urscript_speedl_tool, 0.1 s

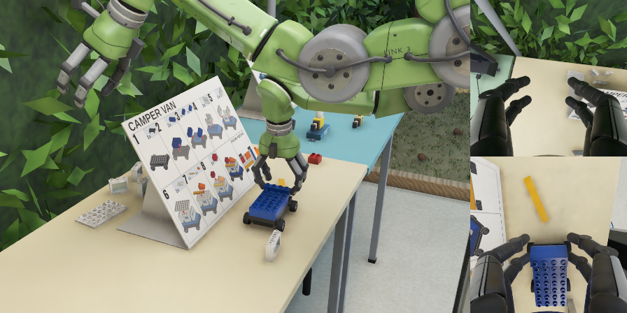R 113 567 1129, 7 98 16, 91 0 -41, 58, tips 18 -37 146, 18 37 147, -18 37 147, -18 -37 147. L -254 251 860, -53 82 19, 34 0 94, 59, tips 18 38 147, 18 -37 147, -18 -37 147, -18 38 147. Base. Camera 629, 0 40 92, 100 0 0

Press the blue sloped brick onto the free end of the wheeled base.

speedl(in_tool([-0.002, -0.003, 0.024, 0.00, 0.00, 0.00]), a=5) # right
rq_move(137) # right
set_thumb([0.000, 0.000, 0.000]) # right
set_index([0.000, 0.000, 0.000]) # right
set_middle([0.000, 0.000, 0.000]) # right
set_ring([0.000, 0.000, 0.000]) # right
speedl(in_tool([0.000, 0.000, 0.000, 0.00, 0.00, 0.00]), a=5) # left
rq_move(135) # left
set_thumb([0.000, 0.000, 0.000]) # left
set_index([0.000, 0.000, 0.000]) # left
set_middle([0.000, 0.000, 0.000]) # left
set_ring([0.000, 0.000, 0.000]) # left
set_base([0.000, 0.000, 0.00])
